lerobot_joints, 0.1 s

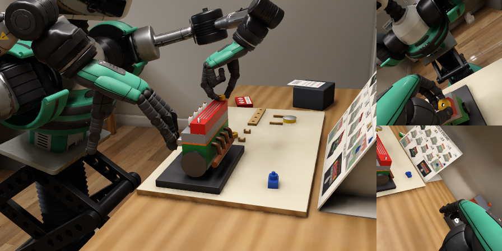R joints 128 93 -83 107 107 -83 -12, 458 -398 1027, 0 1 -100, 87 50 1, 96, tips 15 -12 123, 21 106 124, 4 106 125, -13 107 122, -28 104 102. L joints 118 19 -88 72 136 -113 -107, 469 40 980, -1 -2 -100, 99 16 -1, 12, tips 28 -35 123, 23 -68 126, 5 -57 124, -10 -43 56, -22 -42 51. Torso joints 144. Base. Camera 759 -907 1256, -35 87 -34, 93 36 -6
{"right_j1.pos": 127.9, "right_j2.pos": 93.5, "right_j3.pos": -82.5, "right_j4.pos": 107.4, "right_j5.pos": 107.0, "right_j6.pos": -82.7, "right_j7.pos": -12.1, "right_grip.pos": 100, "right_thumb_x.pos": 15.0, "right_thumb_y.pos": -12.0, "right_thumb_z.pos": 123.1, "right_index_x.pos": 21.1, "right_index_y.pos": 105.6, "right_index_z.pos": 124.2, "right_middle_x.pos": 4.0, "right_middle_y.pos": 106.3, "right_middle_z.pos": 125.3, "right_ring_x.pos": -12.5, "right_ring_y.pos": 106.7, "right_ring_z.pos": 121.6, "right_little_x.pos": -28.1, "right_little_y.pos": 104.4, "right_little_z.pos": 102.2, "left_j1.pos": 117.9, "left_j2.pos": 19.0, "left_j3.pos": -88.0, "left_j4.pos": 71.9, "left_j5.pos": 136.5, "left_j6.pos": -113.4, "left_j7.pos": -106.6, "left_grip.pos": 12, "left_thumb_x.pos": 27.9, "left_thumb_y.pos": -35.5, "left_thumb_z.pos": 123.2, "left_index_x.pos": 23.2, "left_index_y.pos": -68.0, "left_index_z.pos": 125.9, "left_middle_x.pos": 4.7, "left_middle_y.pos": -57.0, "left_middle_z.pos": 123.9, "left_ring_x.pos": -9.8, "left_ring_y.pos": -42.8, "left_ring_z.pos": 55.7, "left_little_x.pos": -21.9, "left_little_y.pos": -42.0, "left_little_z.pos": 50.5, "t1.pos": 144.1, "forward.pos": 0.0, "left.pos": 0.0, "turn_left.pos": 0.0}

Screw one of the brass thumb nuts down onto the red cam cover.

{"right_j1.pos": 127.9, "right_j2.pos": 93.4, "right_j3.pos": -82.5, "right_j4.pos": 107.5, "right_j5.pos": 107.0, "right_j6.pos": -82.8, "right_j7.pos": -11.9, "right_grip.pos": 100, "right_thumb_x.pos": 14.9, "right_thumb_y.pos": -12.0, "right_thumb_z.pos": 123.1, "right_index_x.pos": 21.1, "right_index_y.pos": 105.6, "right_index_z.pos": 124.2, "right_middle_x.pos": 3.9, "right_middle_y.pos": 106.3, "right_middle_z.pos": 125.3, "right_ring_x.pos": -12.6, "right_ring_y.pos": 106.7, "right_ring_z.pos": 121.6, "right_little_x.pos": -28.2, "right_little_y.pos": 104.3, "right_little_z.pos": 102.2, "left_j1.pos": 119.3, "left_j2.pos": 17.0, "left_j3.pos": -89.9, "left_j4.pos": 70.6, "left_j5.pos": 136.1, "left_j6.pos": -116.4, "left_j7.pos": -112.7, "left_grip.pos": 0, "left_thumb_x.pos": 18.1, "left_thumb_y.pos": -58.4, "left_thumb_z.pos": 113.4, "left_index_x.pos": 22.2, "left_index_y.pos": -50.2, "left_index_z.pos": 121.2, "left_middle_x.pos": 5.3, "left_middle_y.pos": -49.0, "left_middle_z.pos": 119.5, "left_ring_x.pos": -9.9, "left_ring_y.pos": -43.0, "left_ring_z.pos": 55.6, "left_little_x.pos": -21.2, "left_little_y.pos": -41.2, "left_little_z.pos": 50.8, "t1.pos": 144.2, "forward.pos": 0.0, "left.pos": 0.0, "turn_left.pos": 0.0}
